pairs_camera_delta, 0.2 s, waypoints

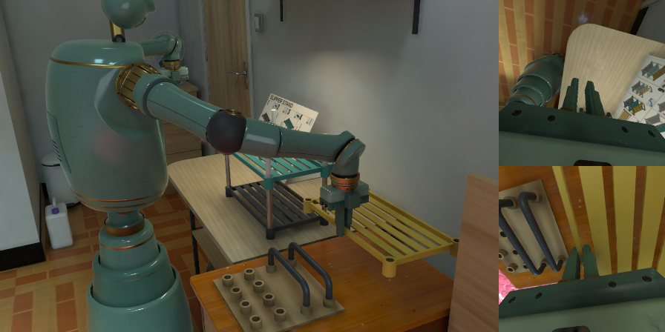R 233 160 1166, 4 94 34, 92 -17 36, 8. L -296 -273 1901, 6 93 35, 92 -19 34, 14. Base. Camera 714, -5 -93 -35

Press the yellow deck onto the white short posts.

R: position x=-4 y=-55 z=-15 rotation rx=+0.4 ry=+0.1 rz=-0.2 grip=-8 | L: position x=+0 y=+0 z=+0 | base forward=+0 left=+0 turn_left=+0.0
